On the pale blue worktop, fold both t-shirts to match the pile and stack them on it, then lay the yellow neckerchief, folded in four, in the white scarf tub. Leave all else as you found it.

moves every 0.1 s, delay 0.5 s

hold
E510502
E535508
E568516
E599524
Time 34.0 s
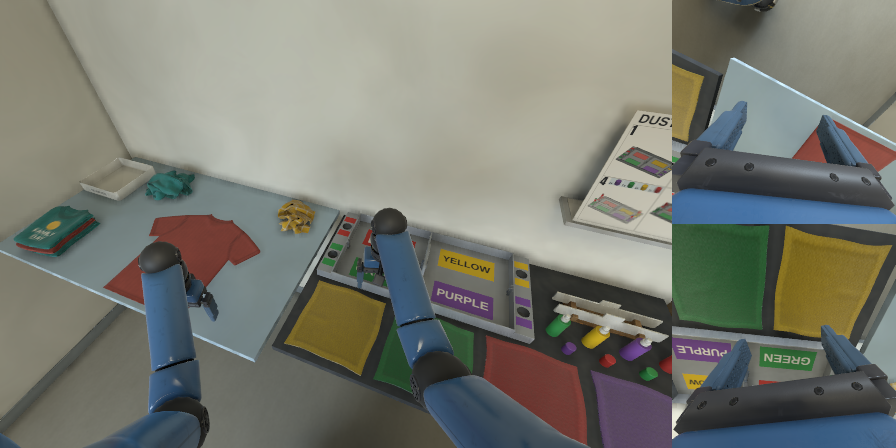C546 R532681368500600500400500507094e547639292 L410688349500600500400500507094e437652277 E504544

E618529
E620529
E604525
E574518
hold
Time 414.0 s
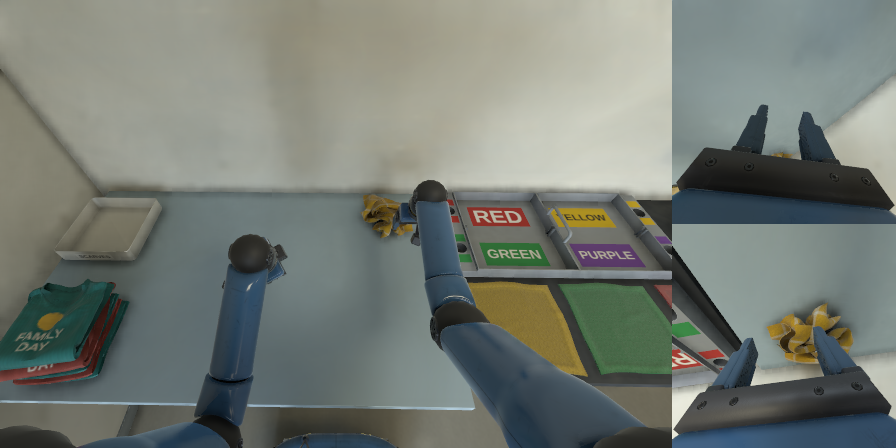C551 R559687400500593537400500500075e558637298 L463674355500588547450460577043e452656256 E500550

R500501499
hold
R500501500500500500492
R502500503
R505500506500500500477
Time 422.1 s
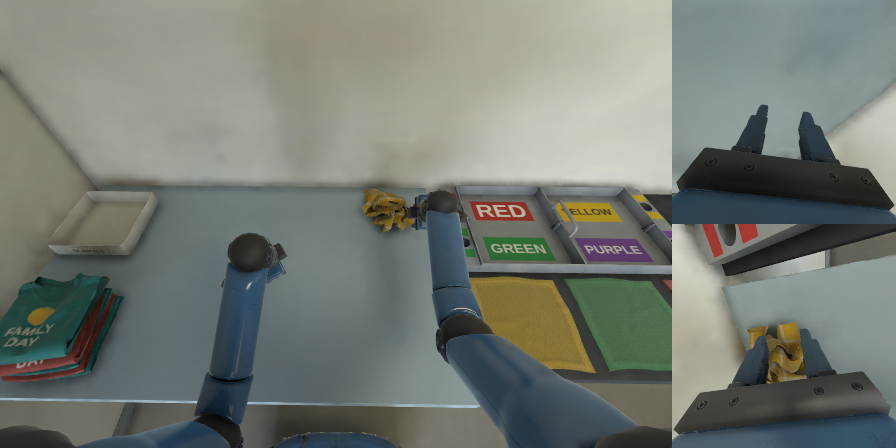C551 R566685406500584555500555416043e560640293 L463672355500588547450460577043e452656257 E500550

hold
hold
R500500498 B501501500
R500500495 B504501500
R500500493 B508500500
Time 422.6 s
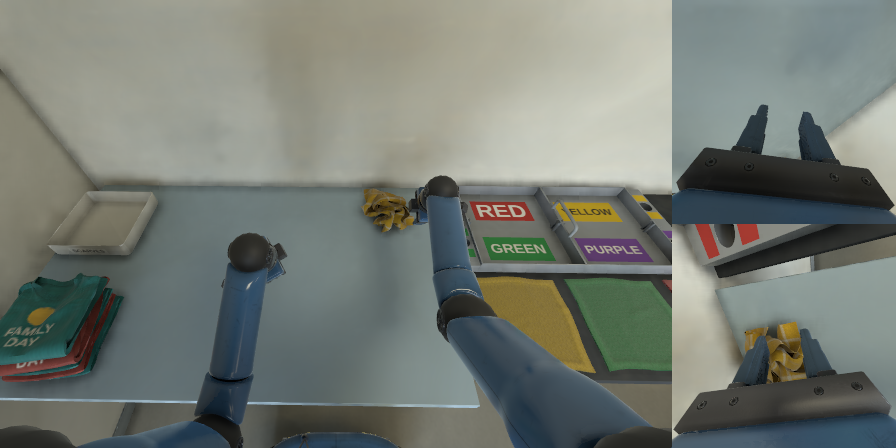C551 R566683407500589546500546411043e561634300 L463672355500588547450460577043e452656257 E500550

R499501492 B510500500
R500501492 B510500500
R500501493 B508500499
R500499495 B505500499
hold
hold
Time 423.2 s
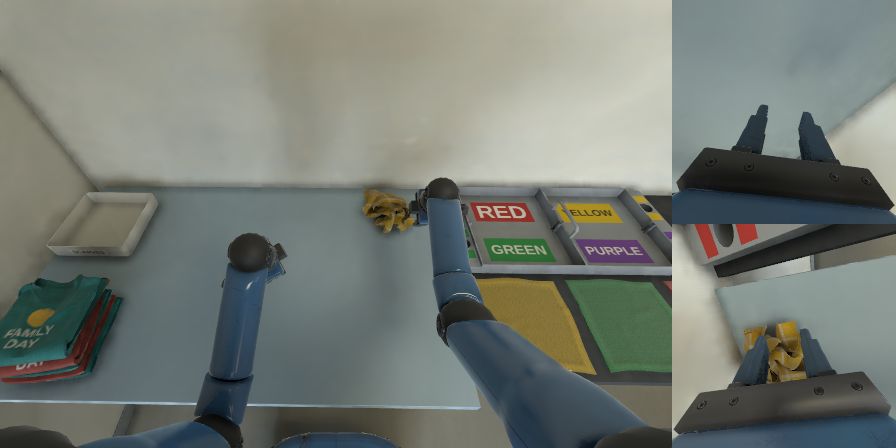C551 R566683406500589546500546411043e561636299 L463672355500588547450459577043e452656258 E500550

hold
hold
hold
hold
R500499500 L500499500
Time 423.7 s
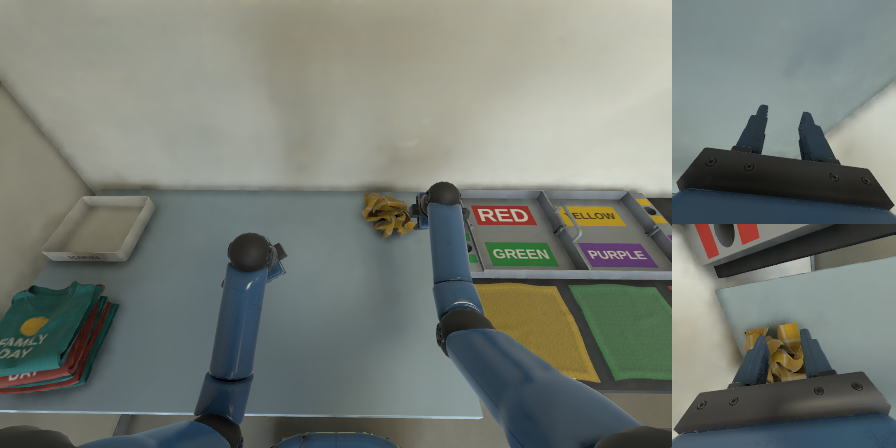C551 R566683402500589546500546411043e560639295 L463672355500588547450460577043e452656257 E500550

Re500505501 Le500505503
Re500509501 Le501509505
Re500512501 Le501512507
Re500513502 Le501513509
R500499500e500515503 Le502515510
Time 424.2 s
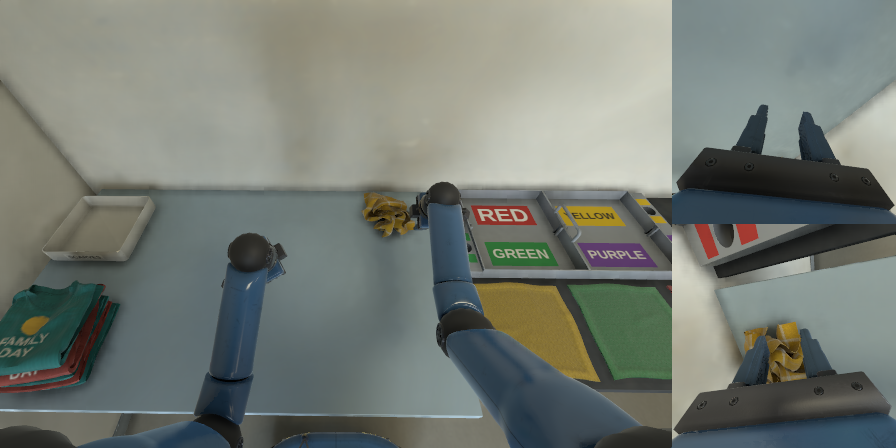C551 R566683402500589546500546411043e560638295 L463672355500588547450460577043e452656257 E500550

Re500516503 Le502516511
Re500517504 Le502517512
Re500516504 Le502516512
R500500500e500515504 Le502515512
Re500513504 Le502513511
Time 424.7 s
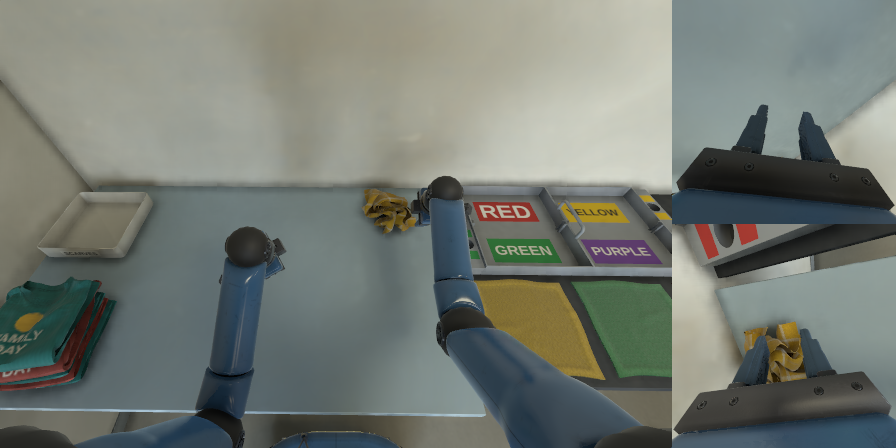C551 R566677402500589546500546411043e560639296 L463666355500588547450459577043e452656261 E500550

Re500511503 Le501511509
Re500508503 L500500500e501508507
R500500500 Le501506505
hold
hold
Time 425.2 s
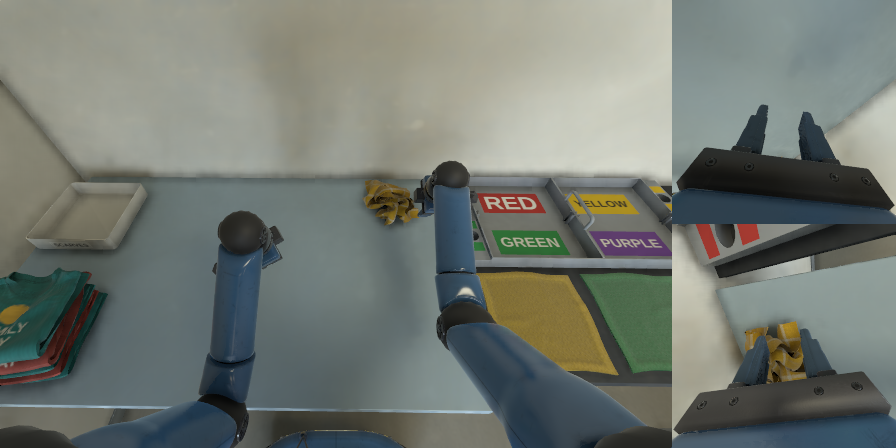C551 R566666402500589546500546411043e561637298 L463655355500588547450459577043e453654267 E500550

hold
hold
R500503500497500500500
R500506502493500500495
R501508504490500500500
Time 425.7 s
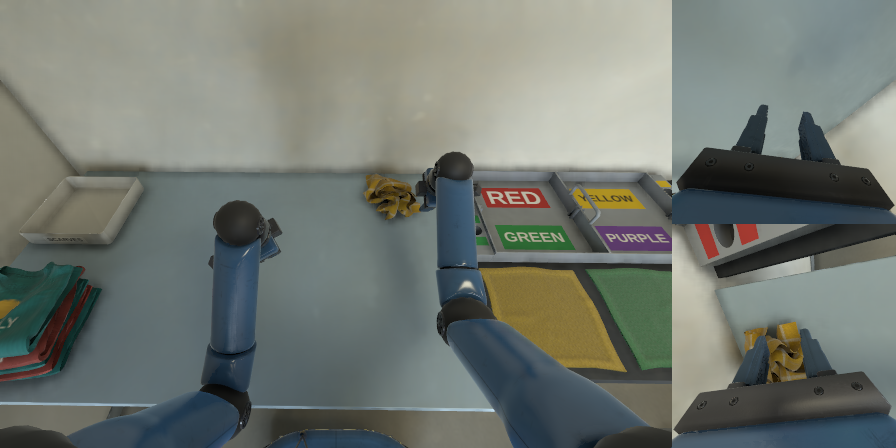C551 R566662402500589546500546411043e561635299 L463651355500588547450460577043e454653270 E500550

R501509504487500500491
R501510503486500500500
R501509503486500500497
R501508503488500500500
R501506503490500500500
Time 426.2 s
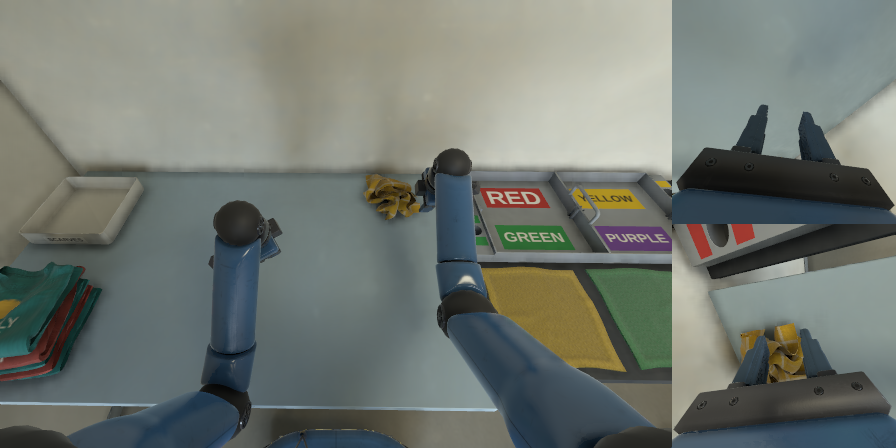C551 R566664403500593538500538407039e561631304 L463651355500588547450459577043e454653270 E500550

R501505502492500500500
R501503501494500500500
hold
hold
hold
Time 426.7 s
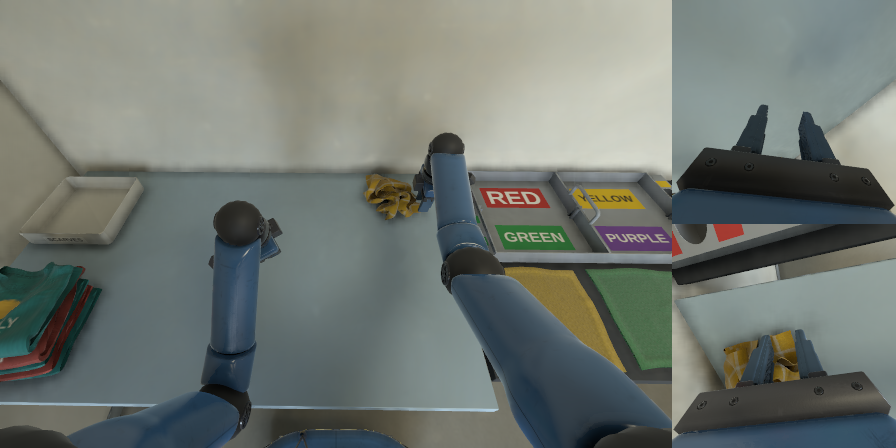C551 R567669405500599514500514401031e561614317 L463651355500588547450459577043e454653269 E500550

hold
hold
R500500499
hold
hold
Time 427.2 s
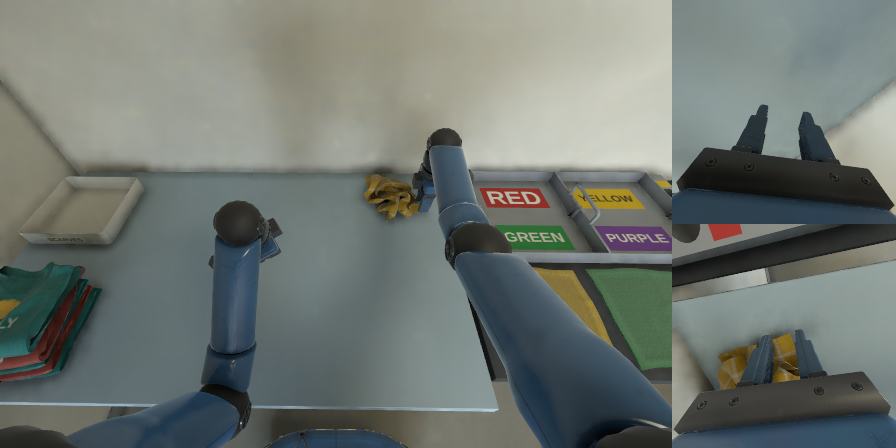C551 R567670405500600509500509400031e562608320 L463651355500588547450460577043e454653270 E500550

hold
R500502500
R500504500
R500506501
R500508501
R499508500
R499507500
